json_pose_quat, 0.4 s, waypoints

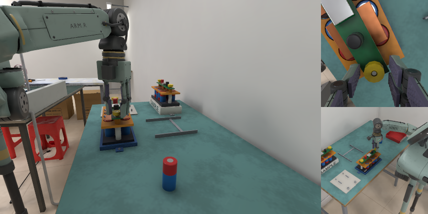R 564 -97 125, 0 0 -100, 88 -47 0, 40. Camera 550 -599 284, 29 91 -29, 96 -29 2
{"arm": {"position": [0.564, -0.097, 0.125], "rotation": [0.001, 0.858, 0.513, -0.002], "gripper": 0.040}}

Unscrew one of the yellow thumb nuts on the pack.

{"arm": {"rotation": [0.001, 0.860, 0.510, -0.002], "gripper": 0.010}}
